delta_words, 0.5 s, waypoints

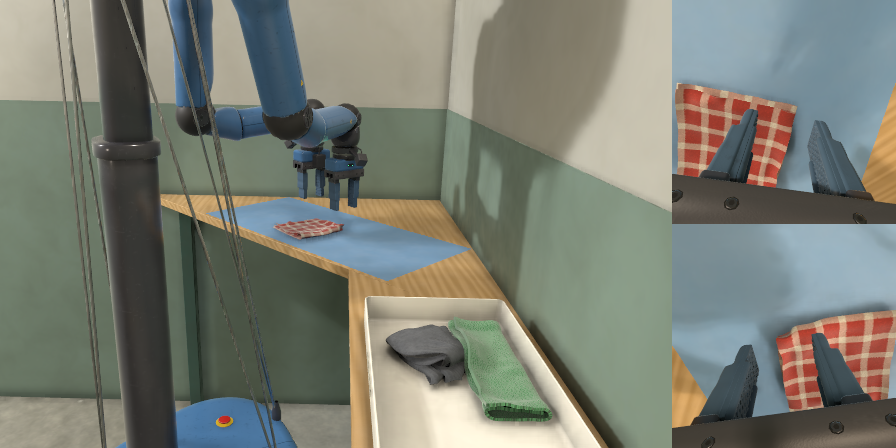R 27 362 1429, 0 100 0, -79 0 -61, 50. L -63 360 1546, 0 100 0, 79 0 61, 47. Base. Camera 1241, 1 28 96, 100 -2 0

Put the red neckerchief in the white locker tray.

R left 9 down 60 away 16 tipnear 1 cw 1 tipleft 2 close 3 L right 15 down 60 near 11 tipnear 1 cw 1 tipleft 1
